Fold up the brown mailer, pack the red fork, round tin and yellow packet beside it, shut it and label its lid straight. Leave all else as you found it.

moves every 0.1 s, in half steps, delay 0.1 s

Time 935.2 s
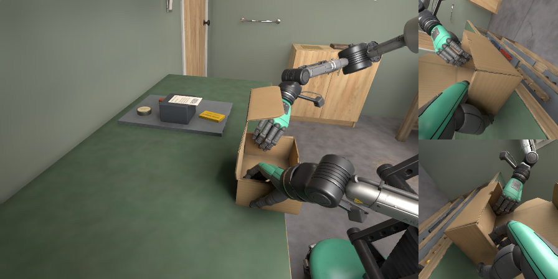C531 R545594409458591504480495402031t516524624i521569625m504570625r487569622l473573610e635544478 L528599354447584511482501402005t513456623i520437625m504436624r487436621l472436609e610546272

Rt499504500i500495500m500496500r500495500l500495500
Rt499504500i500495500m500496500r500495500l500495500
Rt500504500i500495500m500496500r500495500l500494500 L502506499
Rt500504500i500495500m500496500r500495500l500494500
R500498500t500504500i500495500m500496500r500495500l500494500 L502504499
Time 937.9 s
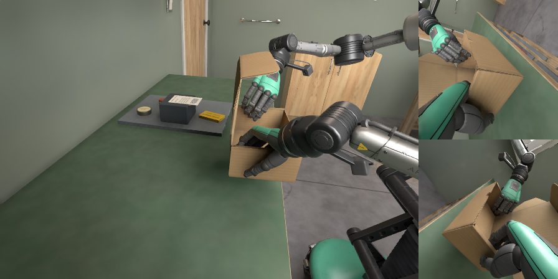C531 R535572412457591500489495401004t515536624i522554626m505556625r488557621l473555609e627536477 L523578356446584506491501400005t513456623i521437625m504436625r488436622l473436609e606540272

Rt502520492i498486494m500495498r500499500 B501497502
B504489510
B508477520
B512466531
B516456540
B520448547
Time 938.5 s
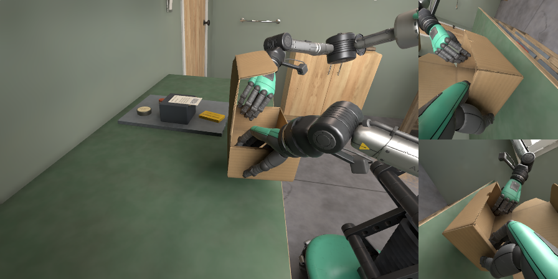C531 R531571413457590498494495400004t515536624i521555626m504556625r488557621l473555609e619536483 L522578356446584503496502400005t513456623i521437625m504436625r488436622l473436609e609540277

B522442552
B524439555
B524439556
B523441554
B521446550
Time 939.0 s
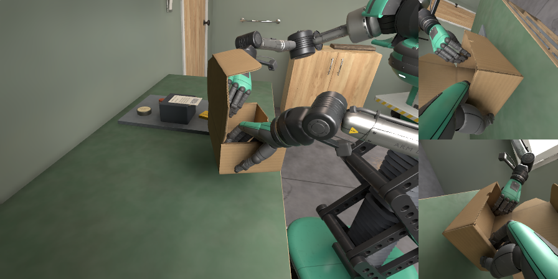C531 R515572417459590490513494401004t515536624i521555626m504556625r488557621l473555609e589536503 L517578360446584493515501401005t513456623i521437625m504436625r488436622l473436609e618540299

Lt502484493m501504498r500502500 B518452543
B514461535
B510472526
L504498495 B506483516
hold
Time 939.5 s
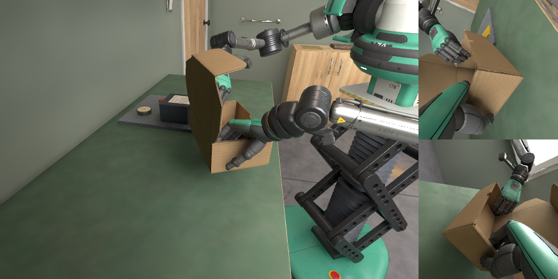C531 R502572419461591483527494404004t515536624i521555626m504556625r488557621l473555609e563537513 L513578362448584484530501405005t513456623i521437625m505436624r488436622l473436609e622540316

hold
hold
hold
hold
hold
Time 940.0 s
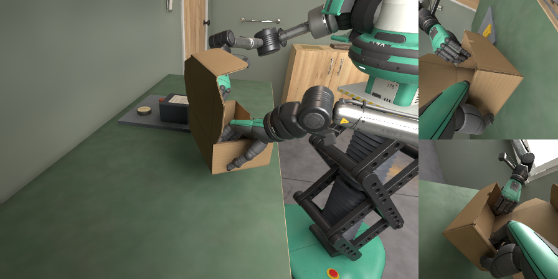C531 R502572417461590483528495404004t515536624i521555626m504556625r488557621l473555609e561536514 L514578361448584484531501405005t513456623i521437625m505436624r488436622l473436609e622540317

R500508500m500496498r500498499l500498499e503518496 L500508500e499516503
R502524499e504546491 L502526499e501540506
R502546499e504568491 L502546499502500499500i499510497r500503499e499562507
R498554501e503574492 L500554500e499570507
R498554501e501572493 L498554501t503486494i500508497m500503499l501501500e500568504
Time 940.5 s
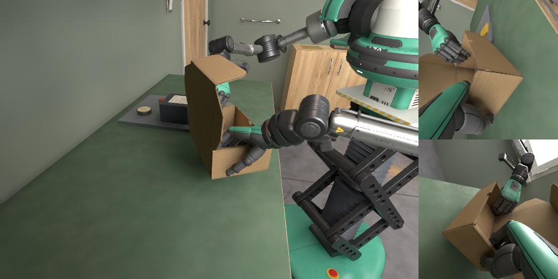C531 R502577418461591483528495404004t515536624i521554626m504556625r488557621l472555609e562545513 L513584362448584484531501405005t513456623i521437625m505436624r488436622l473436609e622547318

R498542501500500500500e497564495 L500542500500500500500e498558501
R501536502e498560496 L503536501t503484493i500509497m500504499e499556498
R501528502e496556497 L502526499e498552496
Re495546498 L500512500501500502500e497542495
R500500500 Le498520496
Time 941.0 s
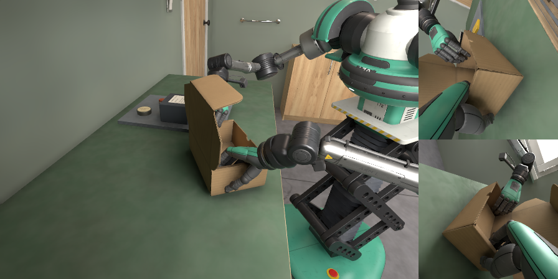C531 R502589418461591483529495404004t515536624i521554626m504556625r488557621l472555609e562562511 L513595362449585484531501405005t514456623i521437625m505436625r488436622l474436609e622563318

R500494500 L500494500
hold
L503502501500500500500
hold
R501504502 L498504501
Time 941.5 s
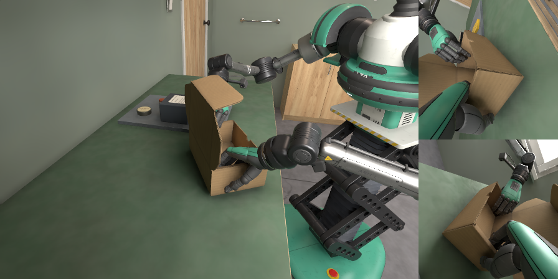C531 R502589418461591483529495404004t515536624i521555626m504556625r488557621l472555609e561565511 L513595362448584484531501405005t513456623i521437625m505436625r488436622l474436609e621566318

R503508505498502501500 L499508503501502502500l499501500
R504512507498504501500 L501512506
R502518508 L499516507500502500500
R501516506500502500500 L498516505
R502514504 L499514503
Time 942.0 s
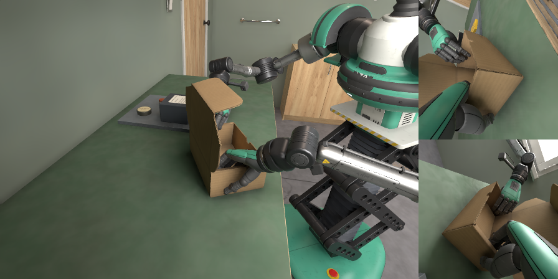C531 R502592419461590483527494404004t515536624i521554626m504556625r488557621l472555609e563565513 L513598363448584485530501404005t513456623i521437625m505436625r488436622l473436609e621567319

R503508501t501520492m500497499l502499500
hold
hold
R500500500500500500500 L500500500
hold
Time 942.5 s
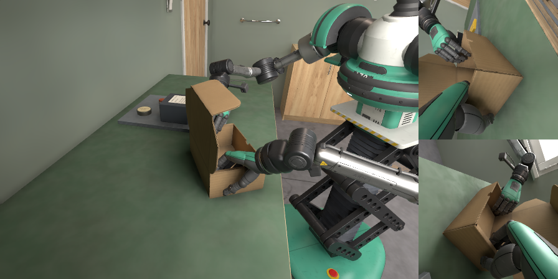C531 R502593419460590483527494404004t514536624i521554626m504556625r487557621l473555609e563566513 L513599363448584485529501404005t513456623i521437624m505436625r488436622l473436609e621567319

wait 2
Rt502516494i499488495m500497499r500499500l500499500 Lt502487495i499507498m500503499l500502500
Rt501506499i500495499m500499500 Lt501495498i500503499m500501499r500501500l500501500
Rt500499500i500501500m500501500r500501500l500501500 Lt500501500i500499500m500499500r500499500l500499500
Rt500499500i500501500m500501500 Lt500501500i500499500m500499500l500498500
Rt500499500i500502500m500502500r500502500l500502500 Lt500501500i500498500m500498500r500498500l500497500
Rt500498500i500502500m500503500r500503500l501503500 Lt500502500i500498500m500497500r500497500l500497500
Rt500495500i500506500m500505500r500505500l500506500 Lt500506500i500495500m500495500r500495500l500495500
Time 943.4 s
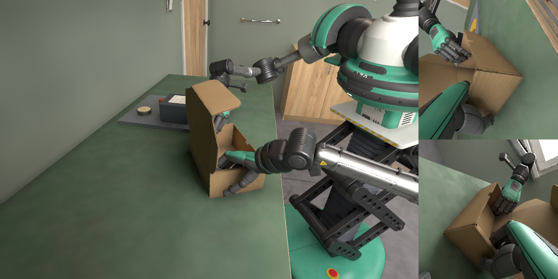C531 R502593420460590484527494404009t515533624i521557627m504558626r487559621l472557609e563566513 L513599363448584485529501404009t513459623i521435625m505434625r488434622l473433610e621567319

Rt500490500i500513499m500510500r500510500l500509500 Lt501518501i500489501m500490501r500490500l500491500
Rt500486500i500516499m500514500r500514500l500514500 Lt501523501i500484501m500485501r500489500l500487500
Rt500484500i500517499m500515500r500518500l500514501 Lt501520500i500487500r500489500
Rt501483500i500516500m500516500r500514501l500519500 Lt501511500i500494500m499494500r500495500
Rt501489500i500511500m500512500r500511500l501513500 Li499500500m499500500r500499500
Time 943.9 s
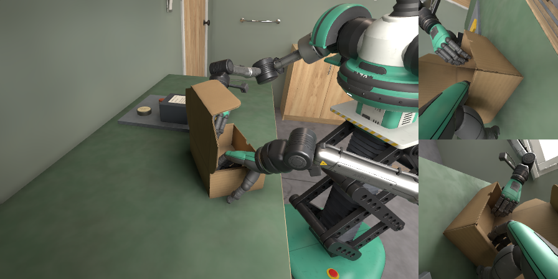C531 R502593420460590484527494404040t514519625i521574626m504574626r487575621l472573610e563566513 L513599363448584485529501404047t514481624i521419626m505419626r488421622l473420610e621567319

Rt500495500l501507499 Li500503500m500503500
Rl500504499 Li500503500m500503500l499499500
hold
hold
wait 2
R500498500 L500498500
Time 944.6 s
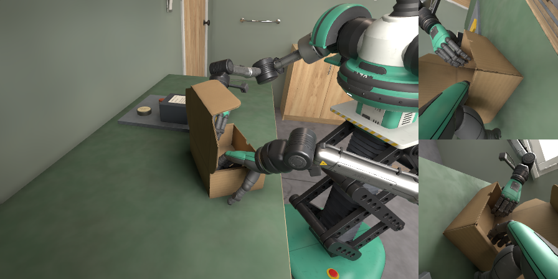C531 R502593420460590484527494404062t515508625i521585626m504585626r487586621l472588609e563566513 L513599363448584485530501404050t515485624i521420625m504420626r488420622l472418610e621567319

R508484503 L504484500
R515466508502502499500 L512464501
R518450522 L517436502
R515442537501504497500 L520416503502498499500
R504452563501508497500 L521416498507490496500
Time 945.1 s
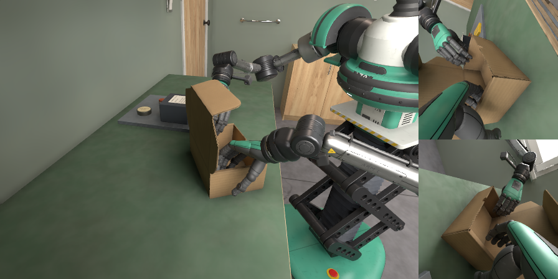C531 R505585423460590485526495403062t515508625i521585626m504585626r487586621l472588609e563564516 L515590363448584485530501404050t515485624i521420625m504420626r488420622l472418610e621565317

R490470584501512497500 L521430489514480493500
R481484598501514497500 L521448475521468489500
R475486603503516496500 L521464467527460486500
R473488604503516496500 L520474460528456485500
R472490602503516496500 L519474458528454485500
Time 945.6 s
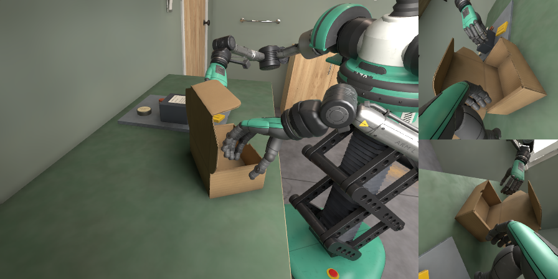C531 R501578447461592490514495401062t515508625i521585626m504585626r487586621l472588609e570555530 L522575358459591488553513416050t515485624i521420625m504420626r488420622l472418610e625560313

R464492600503516496500 L519476458528452485500
R454492594503516496500 L520476460530452484500
R442496587504514498500 L519478458528454485500
R429498580502514499500 L518478461527458486500
R423498577502516499500 L515482468523464488500
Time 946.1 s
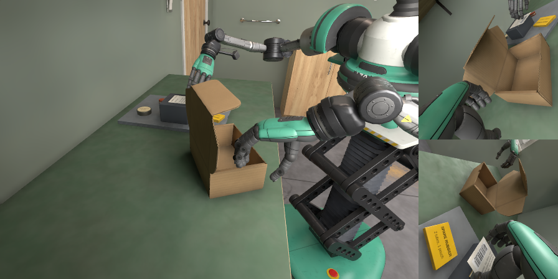C531 R490576472462593497500497400062t515508625i521585626m504585626r487586621l472588609e576548538 L527569348475597499585521451050t515485624i521420625m504420626r488420622l472418610e633557309

R420498576503516496500 L512486476518472491500
R420500576504516498500 L507492487511484494500
R419500574504516498500
R421498573504516498500
R423498569502514499500 L500500500
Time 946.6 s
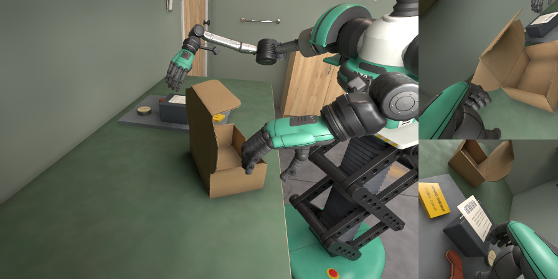C531 R469576493465594503486498401062t515508625i521585626m504585626r487586621l472588609e567549530 L530567344480598507593521469050t515485624i521420625m504420626r488420622l472418610e636555308

R438498558503512501500
R452498543503510501500
R475498525
hold
hold
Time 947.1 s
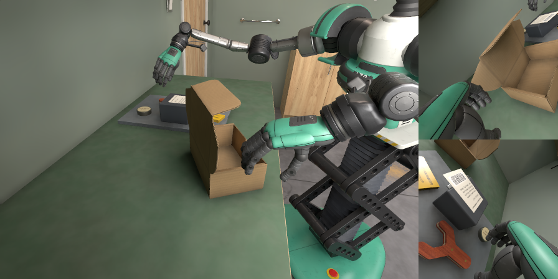C531 R457576504466594506478499403062t515508625i521585626m504585626r487586621l472588609e556545521 L529567344480598507593521469050t515485624i521420625m504420626r488420622l472418610e636555308

hold
R497514499502500499500
R496532497
R495550496
R495558498
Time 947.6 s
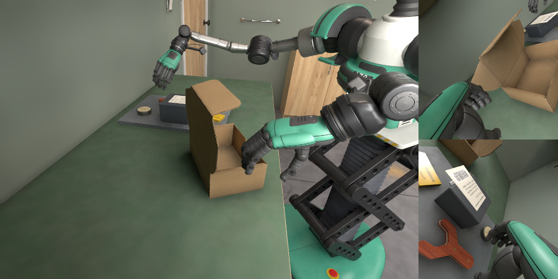C531 R456581504467594507478500403062t515508625i521585626m504585626r487586621l472588609e556545520 L529567344480598507593521469050t515485624i521420625m504420626r488420622l472418610e636555308

R495554498
R496540497
R499522498502500499500
hold
hold
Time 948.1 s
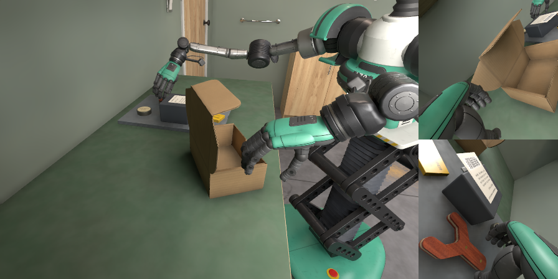C531 R456591504467594508478501403062t515508625i521585626m504585626r487586621l472588609e556549518 L529567344480598507593521468050t515485624i521420625m504420626r488420622l472418610e636555308

hold
hold
R501510502t500503500i500498500m500497500r500497500l500497500
R502520504t500505500i500496500m500495500r500495500l500494500
R501530502i500496500m500495500r500495500
R500532500t500504500i500495500m500494500r500495500l500495500
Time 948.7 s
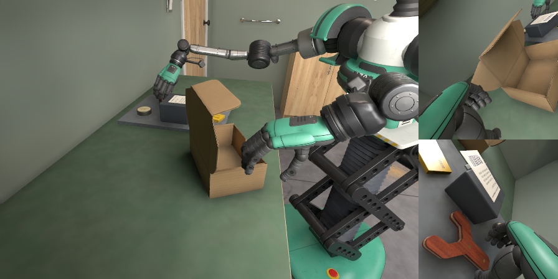C531 R456594504467594508478501402055t515512625i521582626m504582626r487582621l472583609e556549517 L529567344480598507593521468050t515485624i521420625m504420626r488420622l472418610e636555308

R500526500t500504500i500495500m500494500r500495500l500495500
R500516500t500504500i500495500m500494500r500495500l500495500
Rt500504500i500494500m500494500r500495500l500495500
R501504502t500504500i500495500m500494500r500495500l500495500
Rt500504500i500494500m500494500r500495500l500495500
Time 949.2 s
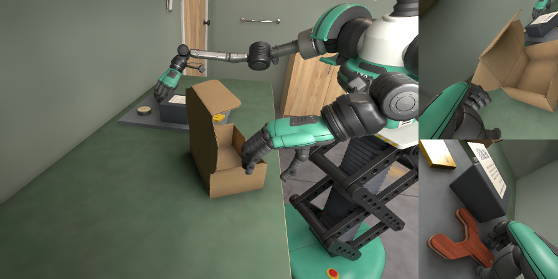C531 R456599504467594508478500402042t515517625i521576626m504572626r487575621l472576609e556551516 L530567343480598507593521469050t515485624i521420625m504420626r488420622l472418610e636555308

Rt500505500i500494500m500494500r500495500l500495500
Rt500505500i500494500m500494500r500495500l500495500
Rt500505500i500493500m500494500r500495500l500495500
Rt500506499i500492499m500494499r500495500l501495500
Rt500500499i500492499m500499499r500495500l501495500
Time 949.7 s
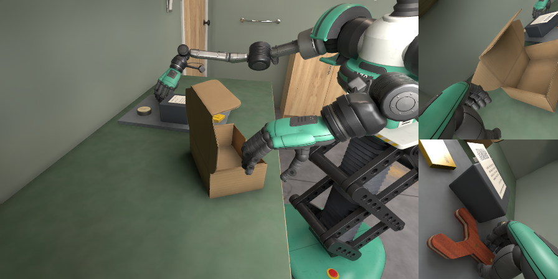C531 R456598504467594508478500402030t515522625i521570626m504565626r487567621l472567609e556551516 L530567343480598507593521469050t515485624i521420625m504420626r488420622l472418610e636555308

Ri500493500r500495500l500495500
R501504502i500495500r500495500l500495500
Rt500501500i500494499r500495500l500495500
Rt500501500i500494499r500495500l500495500
Rt500509499i500494498m500497499r500498500l500499500
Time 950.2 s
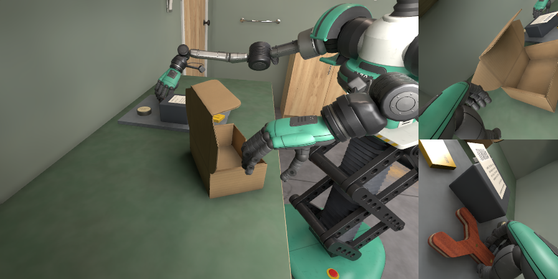C531 R456599504467594508478500402028t515521624i521563626m504564625r487559622l472559609e556551516 L530567343480598507593521469050t515485624i521420625m504420626r488420622l472418610e636555308

Rt501518496i500491497m500496498
R501502502t502524494i500488496m500495498
R501490502
R501472502i500487496m501494498r500497500l500499500e501486511
R500444500t501518495i499488496m501494498
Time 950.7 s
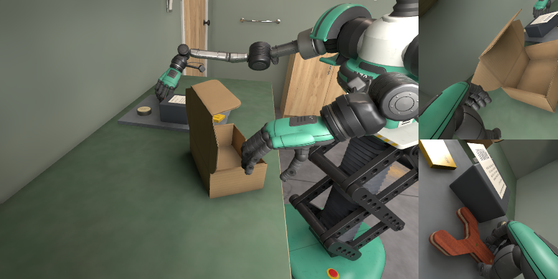C531 R456598504467594508478501402024t515524624i521563626m504563625r487558622l472559609e556551516 L529567344480598507593521468050t515485624i521420625m504420626r488420622l472418610e636555308

R502422499t500515497i499489497m500495499r501497499
R504410498t500516496r501496498
R509412495500502500500t500519495i500488496m500494498
R522428482500510500500t501522494i500487496
R537450467500518500500
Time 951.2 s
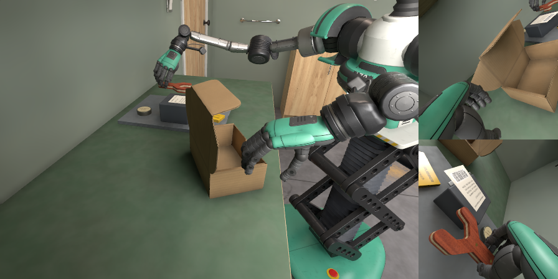C531 R457577503467594509476501403024t516523624i521562626m504562625r487557622l472558609e556545520 L529567343480598507593521469050t515485624i521420625m504420626r488420622l472418610e636555308

R557472450499526498500
R571488438499532498500
R579498427499536498500e560490559
R581502422497538499500
R580504420497538499500
